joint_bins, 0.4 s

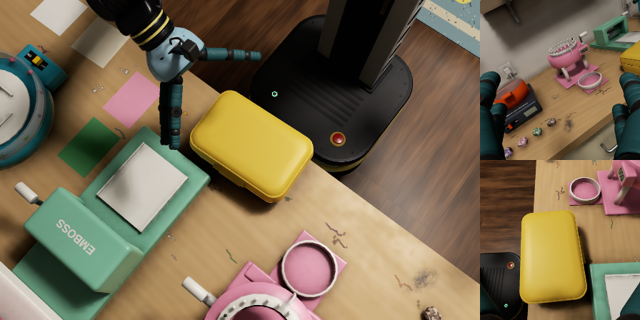R joints 40 20 -27 100 -104 91 -129, 483 -13 205, 1 74 -67, 100 -3 -1, 112, tips 19 -94 113, 19 94 113, -19 94 113, -19 -94 113. L joints -38 0 72 128 120 -77 -5, 276 430 224, 93 -37 -7, -36 -83 -43, 112, tips 19 66 131, 19 -66 131, -19 -66 131, -19 66 131. Torso joints 633. Camera 688 220 902, -21 -20 -96, -63 78 -2

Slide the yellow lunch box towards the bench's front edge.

145 109 83 113 93 136 140 255 128 128 128 128 128 128 128 128 128 128 128 128 128 128 128 128 128 128 128 255 128 128 128 128 128 128 128 128 128 128 128 128 128
